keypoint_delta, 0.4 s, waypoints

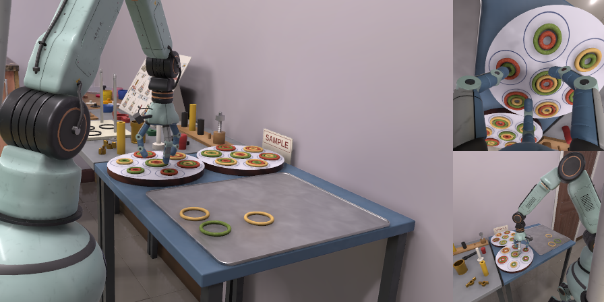R -165 353 1231, -1 100 1, -41 -1 91, 75, tips 0 -45 146, 40 23 147, -40 23 146. Base. Camera 419, 1 26 96, 100 -5 0

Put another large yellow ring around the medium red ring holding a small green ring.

R556498368488500489511502507t500500500i500500499m500500500 B500500500
